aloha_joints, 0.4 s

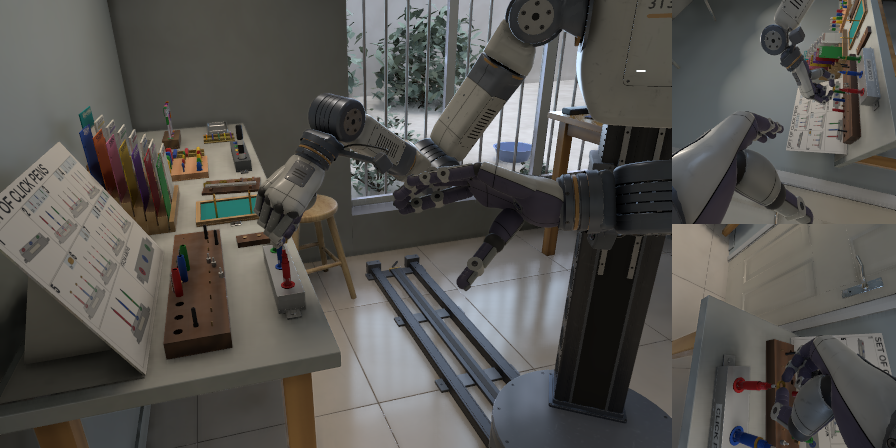R joints -2 29 34 110 24 -79 -30, 443 -570 114, 1 -41 -91, 100 1 0, 2, tips 18 34 106, 18 57 108, 7 44 70, -10 41 62, -21 40 56. L joints 53 -6 -61 63 108 -32 -110, 563 -299 208, 48 -71 -52, 51 71 -49, 96, tips 15 12 123, 21 -106 124, 4 -106 125, -13 -107 122, -28 -104 102. Torso joints 717. Base. Camera 1085 -207 453, -85 -35 -39, -36 93 -4
[0.932, -0.109, -1.071, 1.097, 1.883, -0.566, -1.923, 1.00, 0.015, 0.012, 0.123, 0.021, -0.106, 0.124, 0.004, -0.106, 0.125, -0.013, -0.107, 0.122, -0.028, -0.104, 0.102, -0.038, 0.509, 0.587, 1.922, 0.425, -1.372, -0.520, 0.02, 0.018, 0.034, 0.106, 0.018, 0.057, 0.108, 0.007, 0.044, 0.070, -0.010, 0.041, 0.062, -0.021, 0.040, 0.056, 0.717, 0.000, 0.000, 0.000]

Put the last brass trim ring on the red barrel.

[0.932, -0.110, -1.070, 1.095, 1.883, -0.566, -1.925, 1.00, 0.015, 0.012, 0.123, 0.021, -0.106, 0.124, 0.004, -0.106, 0.125, -0.013, -0.107, 0.122, -0.028, -0.104, 0.102, -0.014, 0.526, 0.598, 1.878, 0.481, -1.414, -0.521, 0.00, 0.018, 0.036, 0.105, 0.018, 0.056, 0.107, 0.007, 0.044, 0.070, -0.010, 0.041, 0.062, -0.021, 0.040, 0.056, 0.717, 0.000, 0.000, 0.000]
